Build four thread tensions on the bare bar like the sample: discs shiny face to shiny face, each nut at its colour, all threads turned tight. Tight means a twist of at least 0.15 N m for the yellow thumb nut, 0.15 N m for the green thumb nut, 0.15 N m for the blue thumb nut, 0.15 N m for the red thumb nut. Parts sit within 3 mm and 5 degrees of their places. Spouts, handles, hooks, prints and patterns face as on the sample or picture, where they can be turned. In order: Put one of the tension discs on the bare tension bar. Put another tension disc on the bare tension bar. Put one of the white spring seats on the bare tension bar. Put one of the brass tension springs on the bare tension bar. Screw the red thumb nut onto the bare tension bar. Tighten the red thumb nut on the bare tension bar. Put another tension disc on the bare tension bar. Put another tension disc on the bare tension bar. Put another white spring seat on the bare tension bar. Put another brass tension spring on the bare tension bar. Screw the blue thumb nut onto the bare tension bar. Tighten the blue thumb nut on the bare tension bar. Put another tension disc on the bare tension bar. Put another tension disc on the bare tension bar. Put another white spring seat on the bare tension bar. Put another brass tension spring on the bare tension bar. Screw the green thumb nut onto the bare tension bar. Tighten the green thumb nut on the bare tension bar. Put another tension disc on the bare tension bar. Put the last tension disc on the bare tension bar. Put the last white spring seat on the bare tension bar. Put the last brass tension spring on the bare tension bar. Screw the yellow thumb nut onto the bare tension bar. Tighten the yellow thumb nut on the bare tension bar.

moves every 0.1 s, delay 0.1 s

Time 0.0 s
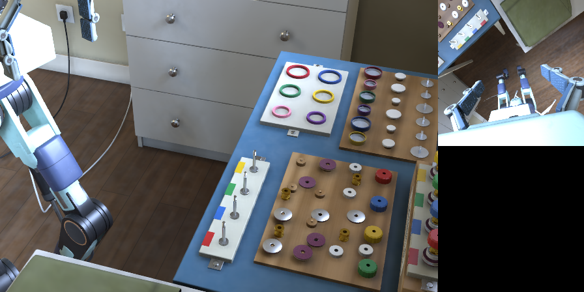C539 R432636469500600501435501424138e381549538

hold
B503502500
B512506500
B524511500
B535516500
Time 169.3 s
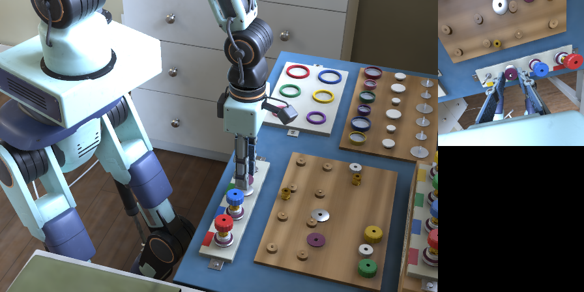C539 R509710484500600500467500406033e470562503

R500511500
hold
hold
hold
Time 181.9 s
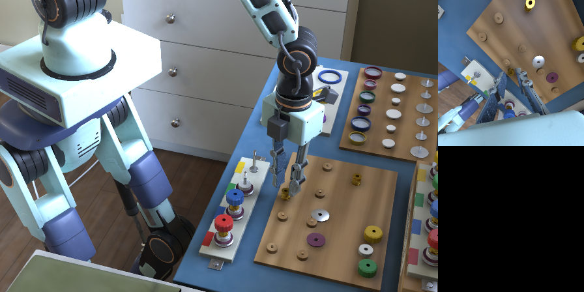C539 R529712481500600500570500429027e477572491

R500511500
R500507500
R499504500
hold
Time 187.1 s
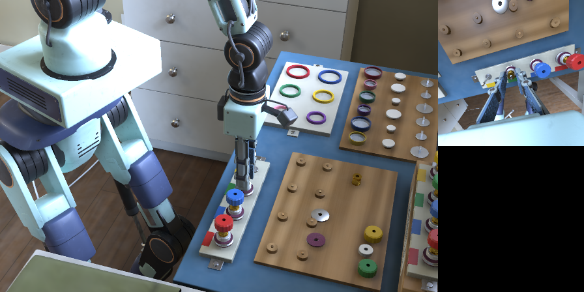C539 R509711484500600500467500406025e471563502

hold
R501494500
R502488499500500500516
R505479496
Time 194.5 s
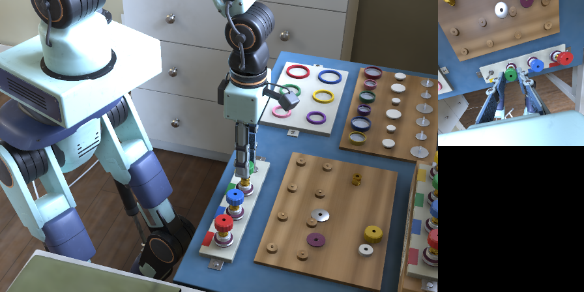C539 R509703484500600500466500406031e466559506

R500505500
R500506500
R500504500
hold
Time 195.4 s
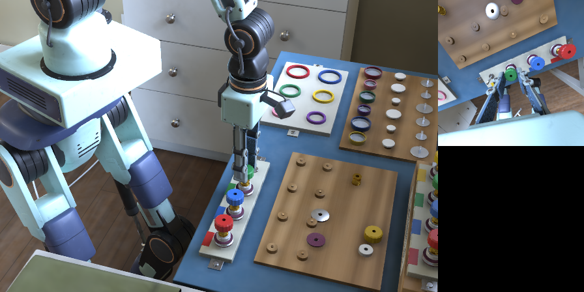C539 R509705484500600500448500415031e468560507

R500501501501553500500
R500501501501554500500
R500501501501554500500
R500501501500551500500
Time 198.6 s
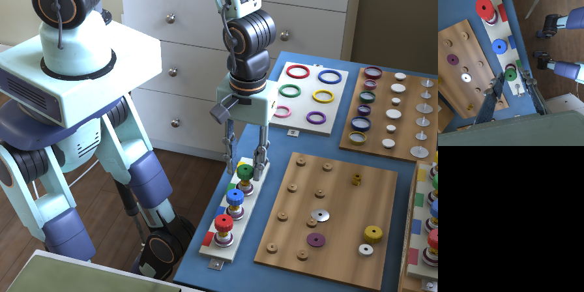C539 R509705484500600500405500531040e474561517

R500500500500447500500
R500500500500448500500
R500500500500447500500
R500500499500447500500
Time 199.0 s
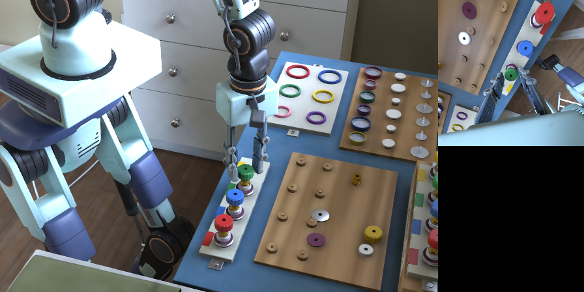C539 R509705484500600500412500452040e471560511

R500500499500447500500
R500500500500447500500
R500500500500447500500
R500500500500447500500
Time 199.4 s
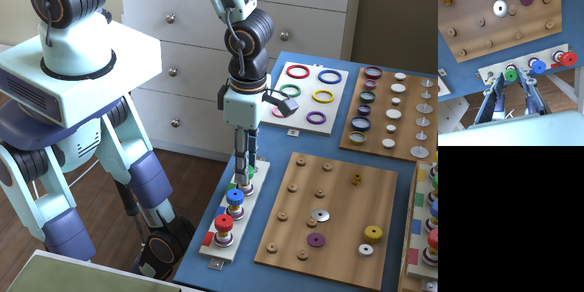C539 R509705484500600500475500403040e467560505

R500500500500447500500
R500500500499448500500
R500500500499447500500
R500500500500447500500
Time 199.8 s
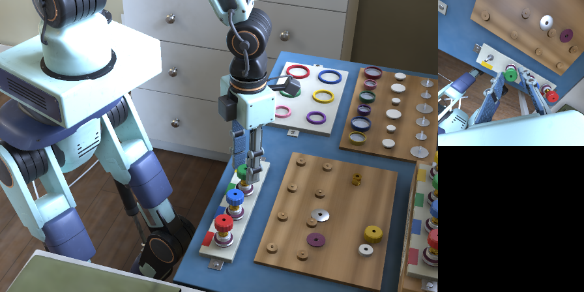C539 R509705484500600500554500416040e464561499

R500500500500448500500
R500500500500448500500
R500500500500447500500
R500500499500447500500
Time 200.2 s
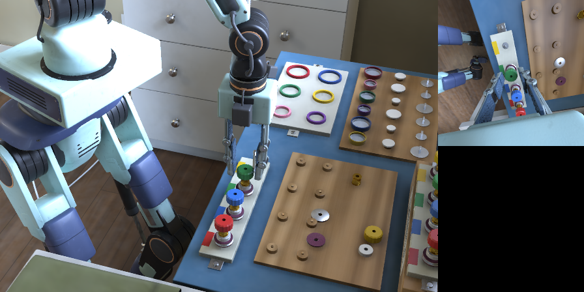C539 R509705484500600500598500481040e460562493

R500500500499447500500
R500500500499447500500
R500500500500447500500
R500500500500449500500
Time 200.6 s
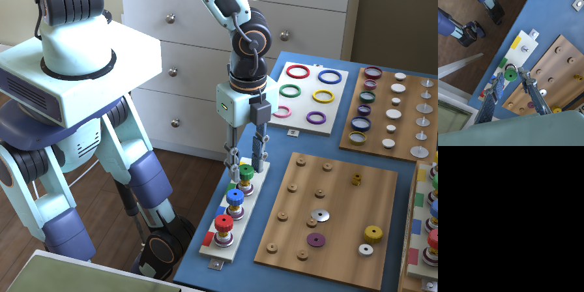C539 R509705484500600500581500559040e456565486

R501500500500458500500
R500500500500468500481
R500500499500484500500
R499500500500499500500
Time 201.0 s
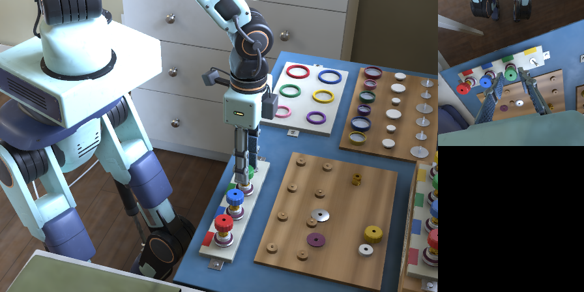C539 R509705484500600500536500593036e453568479

R500500500500515500500
R500500500500528500500
R500500500500540500500
R500500500501549500500
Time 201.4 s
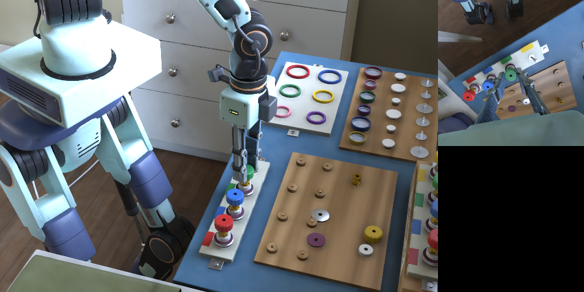C539 R509705484500600500562500579031e454567481

R500500501501551500500
R500500501500551500500
R500500501500552499500
R500501501501550499500
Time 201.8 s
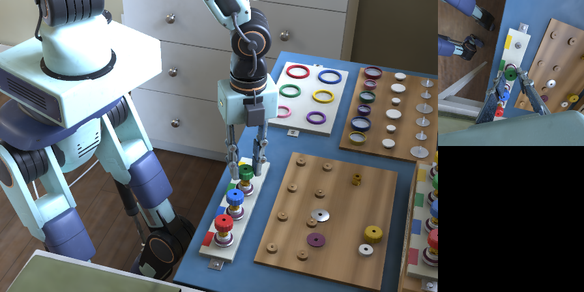C539 R509705484500600500599500512031e458564488

R501500501501537500500
R501500501500524500500
R501500501500518499500
R501500501500517500500
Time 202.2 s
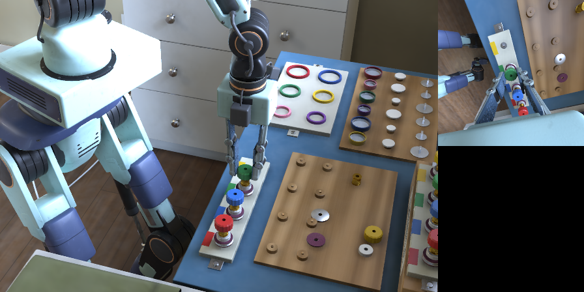C539 R509705484500600500592500462031e461562493

R501501501500517500500
R501501501500520499500
R501501501501532499500
R501501501501544499500
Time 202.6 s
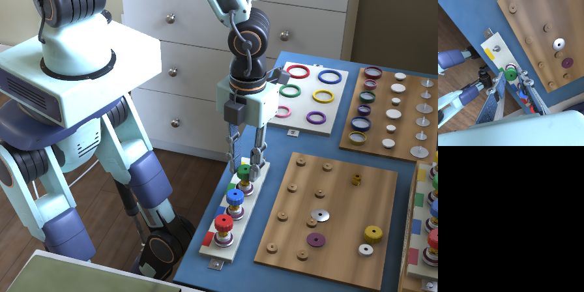C539 R509705484500600500576500435031e462562496

R501501501500550500500
R501501501500552500500
R501501501501553500500
R501501501501552500500
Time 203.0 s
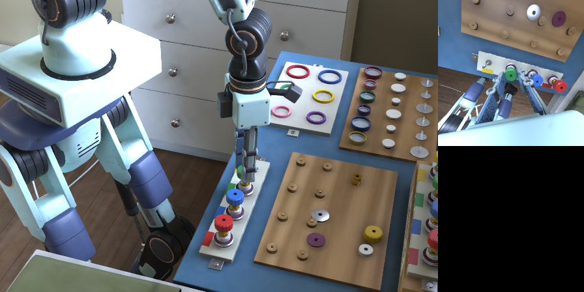C539 R509705484500600500509500400031e465561501

R501501501500552500500
R501501501500552500500
R501501500501552499500
R501501500501552499500
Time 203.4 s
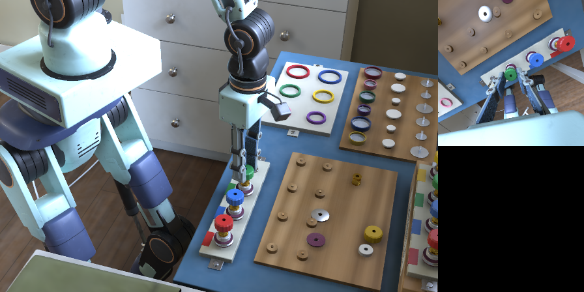C539 R509705484500600500435500424031e469560507

R501501500500551500500
R500501500500552500500
R500501500501552499500
R500501500501553500500
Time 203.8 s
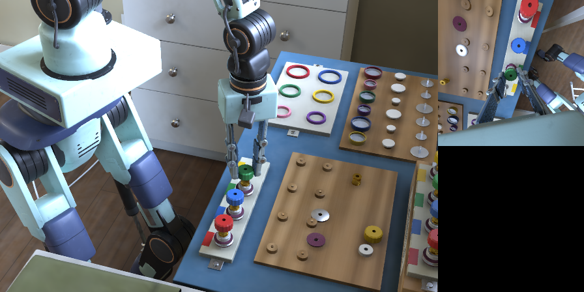C539 R509705484500600500400500493031e472561513

R500502500500552500500
R500502500500552500500
R499502500500552500500
R499502501500552500500
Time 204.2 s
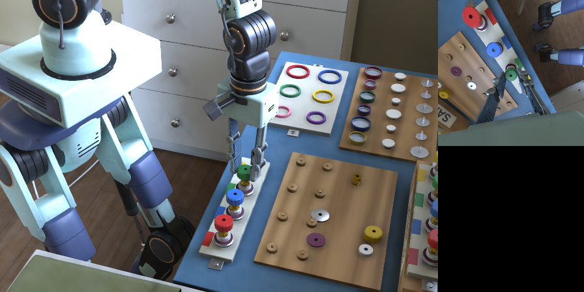C539 R509705484500600500426500567031e475562518

R499502501500552500500
R499502501500552500500
R499502501500552501500
R499502501500548501500
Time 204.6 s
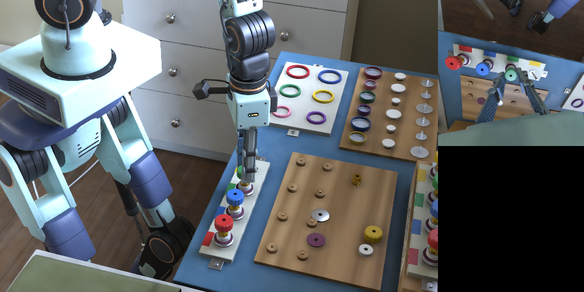C539 R509705484501600500496500600031e479563525

R499502501500530500500
hold
hold
R499502502501497501510
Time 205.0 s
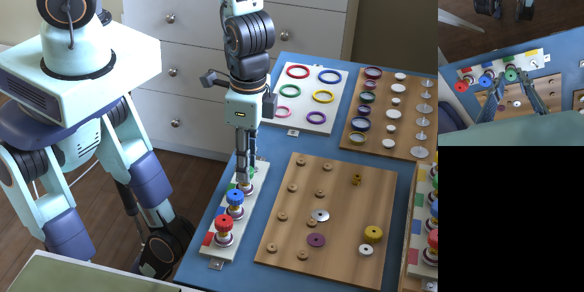C539 R509705484501600499533500594031e482565529

R499502502501492501509
R499502501500480500500
R499500499500468500500
R499499500500456500500
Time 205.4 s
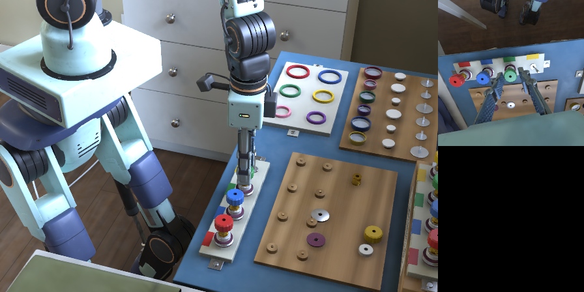C539 R509706484500600500512500599040e481564528

R500500500500449500500
R500500500500447500500
R501500500500448500500
R500499500500447499500
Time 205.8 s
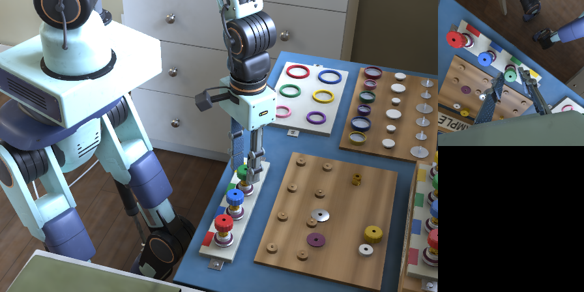C539 R509705484500600500440500580040e478562522

R500500500500447500500
R500500499500447500500
R501500500500447500500
R500500500500447500500
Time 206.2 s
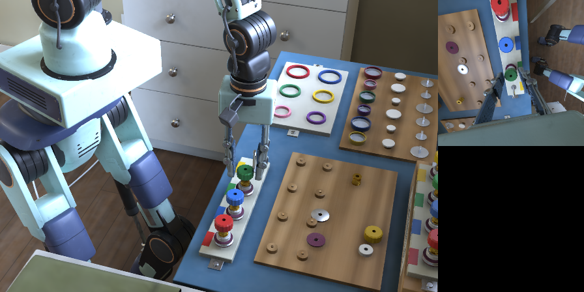C539 R509705484500600500401500511040e474561515

R500500500500447500500
R500500500500447500500
R500500500500447500500
R500500500500447500500
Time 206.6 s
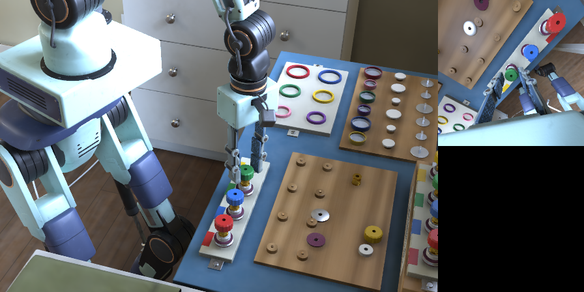C539 R509705484500600500424500435040e470561509

R500500500500447500500
R500500500500448500500
R500500500500447500500
R500500500500447500500
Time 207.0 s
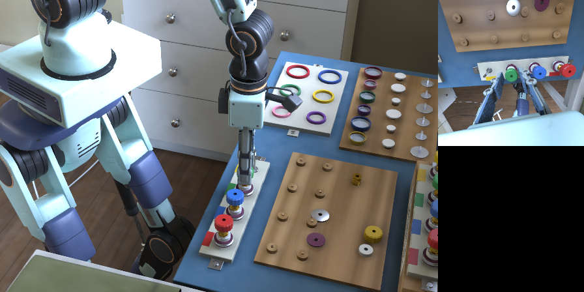C539 R509705484500600500495500400040e467561503

R500500500500447500500
R500500500500447500500
R500500499499448500500
R500500499499447499500
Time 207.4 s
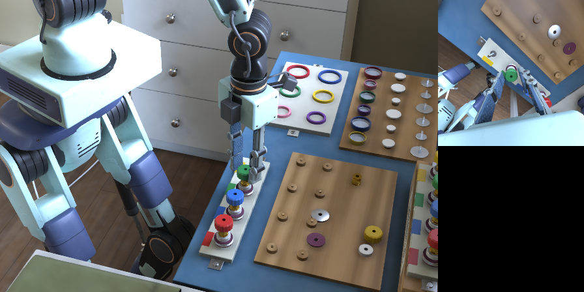C539 R509705484500600500569500428040e463562497

R500500500500446500500
R499500500500447500500
R500500500500447500500
R500500500500447500500
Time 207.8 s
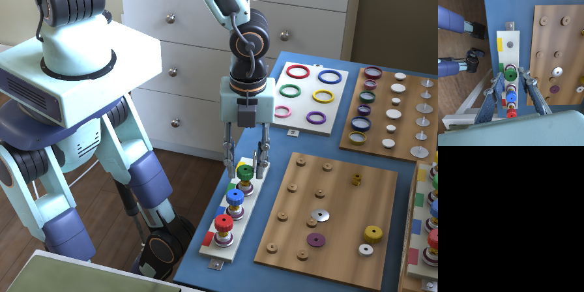C539 R509705484500600500600500501040e459563491

R500500500499448500500
R500500500499447500500
R500500500500448500500
R501500499500457500500
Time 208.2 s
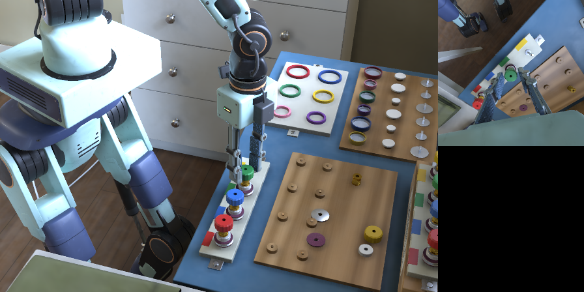C539 R509705484500600500568500574040e455566484

R500500500500469500481
R500500501500484500500
R499500500500499500500
R500500500500515500500
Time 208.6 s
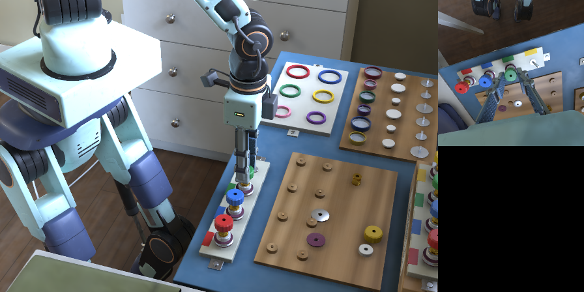C539 R509705484500600500535500593031e453568478

R500500500500528500500
R500500500500540500500
R500500500501549500500
R500500501501551500500
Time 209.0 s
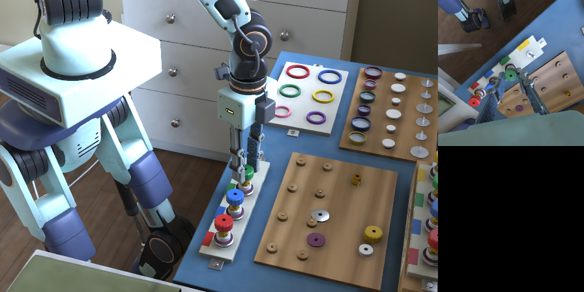C539 R509705484500600500575500566031e455566482

R500500501501552500500
R500501501500553500500
R500501501500552500500
R500501501501552499500
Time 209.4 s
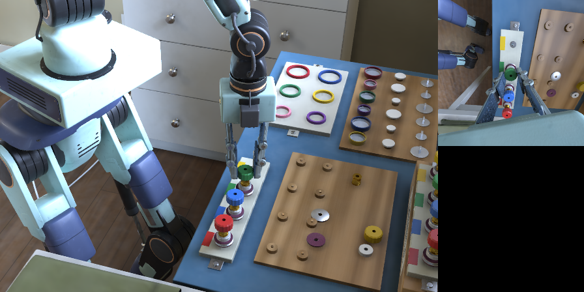C539 R509705484500600500600500492030e459563490

R501501501501552499500
R501501501500552500500
R501501501500552500500
R501501501500551500500
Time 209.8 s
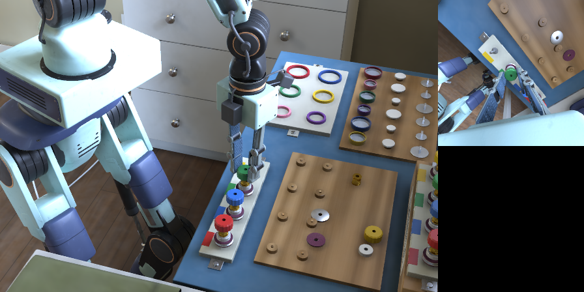C539 R509705484500600500564500423030e463562496

R501501501501552500500
R501501501501552500500
R501501501501552500500
R501501501501552500500
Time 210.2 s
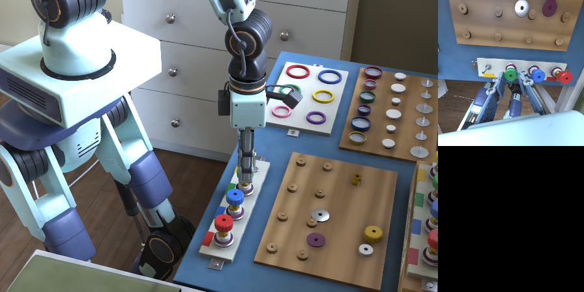C539 R508705484500600500489500401030e466561502

R501501501501552500500
R501501500501553500500
R501501500501552500500
R501501500500552499500
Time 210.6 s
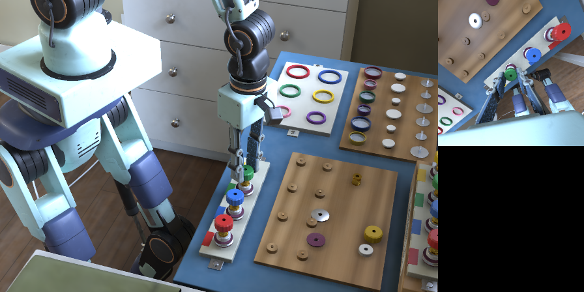C539 R509705484500600500421500438030e470561508

R500501500500552499500
R500502500500552499500
R500502500500553500500
R500502500500552500500
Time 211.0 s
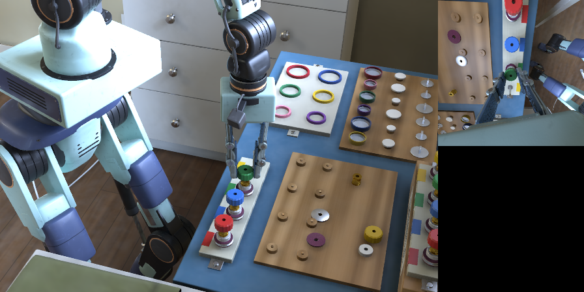C539 R509705484500600500401500513030e473561514

R500502500500552500500
R499502500500552500500
R499502500500552500500
R499502501500552500500
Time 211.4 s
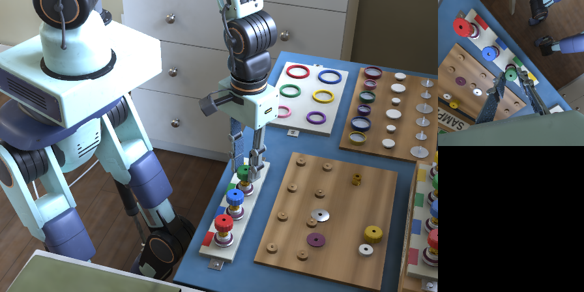C539 R509705484500600500441500580030e477562520

R499502501500552500500
R498502501500552500500
R498502501500548500500
R498502501500529500500
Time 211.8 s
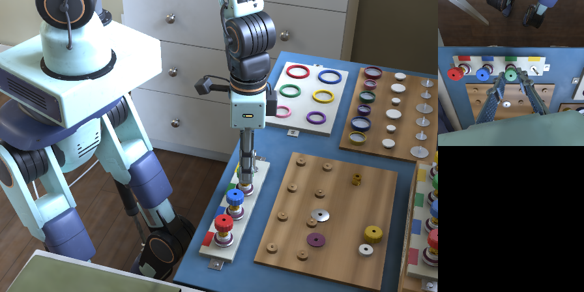C539 R509705484501600500515500599030e481564527

R499502502500511501500
hold
hold
R500500500500500500500
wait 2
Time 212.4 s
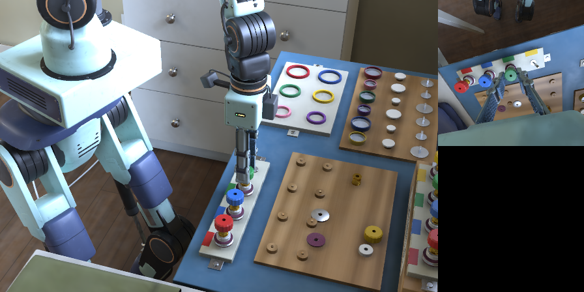C539 R509705484500600500534500594030e482565530

hold
R499501501500496500510
R499502502500490500509
R499502501500479500500
R499500500500468500500
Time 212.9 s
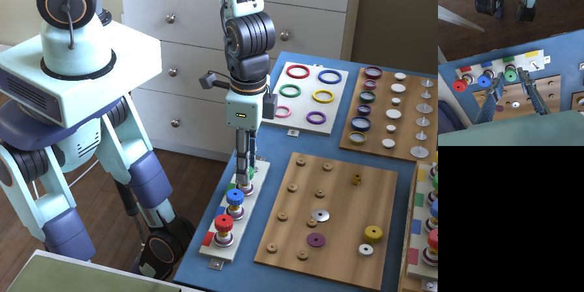C539 R509706484500600500527500596040e482565529

R499500500500458500500
R500500500500451500500
R500500499500447500500
R500500500500446500500
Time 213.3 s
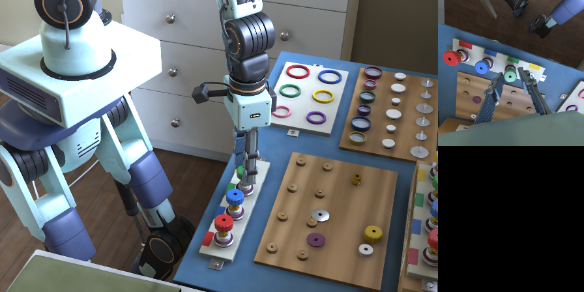C539 R509706484500600500467500594040e479563523

R500499500500447500500
R500499500500447500500
R501500500500447500500
R501500500500447500500
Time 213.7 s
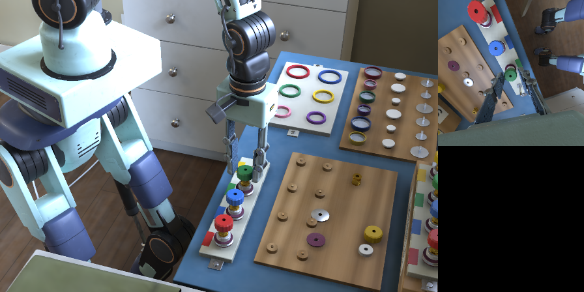C539 R509706484500600500409500540040e475561517

R500500500500447500500
R500500500500447500500
R500500500500447500500
R500500499500448500500
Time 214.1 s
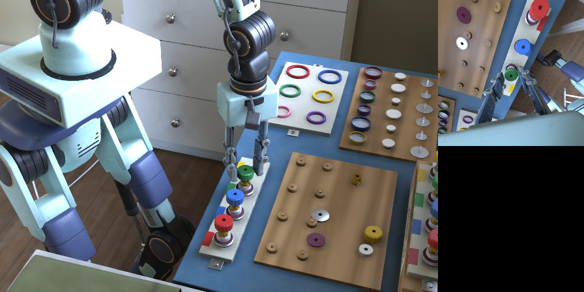C539 R509706484500600500408500460040e471561511

R500500500500447500500
R500500500500447500500
R500500500500447500500
R500500500500447500500
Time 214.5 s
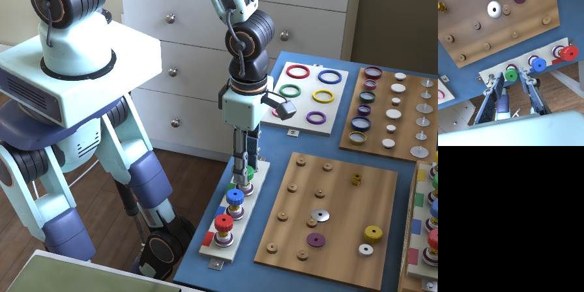C539 R509706484500600500466500406040e468561505

R500500500500447499500
R500500500500448499500
R500500500499447500500
R500500500499447500500
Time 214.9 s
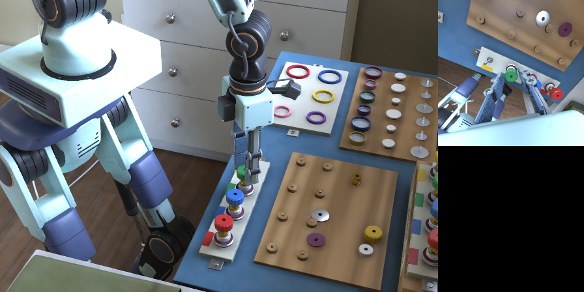C539 R509706484501600500545500411040e464561498

R500500500500447500500
R499500499500447500500
R500500500499447500500
R500500500499447500500
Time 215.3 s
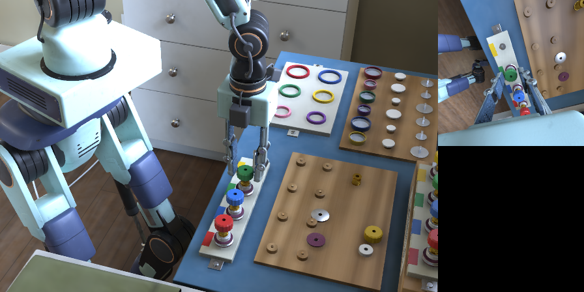C539 R509706484500600500596500471040e461563492

R500500500500447500500
R500500500500447500500
R500500500499447500500
R500500500499449500500
